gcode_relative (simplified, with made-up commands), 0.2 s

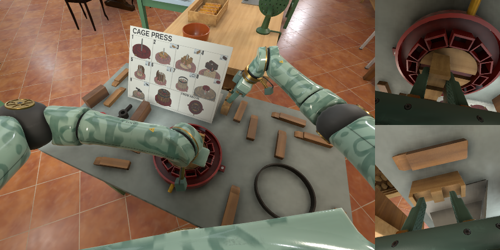R 613 -268 70, 19 29 -94, -83 56 1, 46. L 356 -55 83, 30 -17 -94, 50 86 0, 32. Base. Camera 122 -10 592, 57 -8 -82, -13 -99 0

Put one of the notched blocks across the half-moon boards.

T1 G91 G1 X-0.4 Y0.0 Z-6.8
T2 G91 G1 X0.2 Y0.1 Z-5.2 A0.0 B0.0 C0.0 S21.5
